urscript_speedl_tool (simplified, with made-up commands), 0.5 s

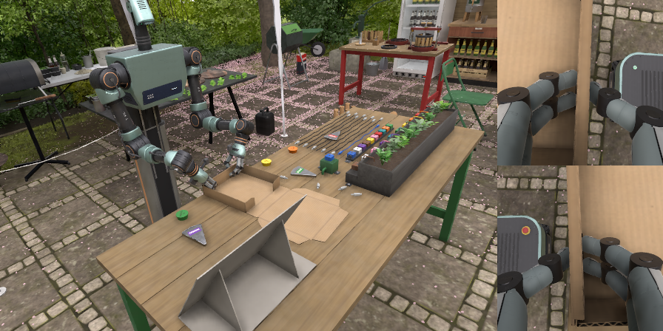R -236 807 1293, 35 83 43, 78 0 -63, 3, tips 0 -13 143, 12 7 145, -12 8 144. L -148 807 1404, -35 83 -44, -78 0 63, 4, tips 0 12 144, 12 -9 145, -12 -9 144. Base. Camera 832, -4 48 88, 100 8 0

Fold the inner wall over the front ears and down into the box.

right: speedl(in_tool([0.000, 0.000, 0.000, 0.00, 0.00, 0.00]), a=5)
right: rq_move(255)
right: set_thumb([0.000, -0.003, 0.004])
right: set_index([0.000, 0.002, 0.003])
right: set_middle([0.000, 0.004, 0.001])
left: speedl(in_tool([0.046, 0.013, -0.083, 0.00, 0.00, 0.00]), a=5)
left: rq_move(215)
left: set_thumb([0.000, 0.038, 0.009])
left: set_index([0.000, -0.044, 0.008])
left: set_middle([0.000, -0.028, 0.002])
set_base([0.000, 0.000, 0.000])
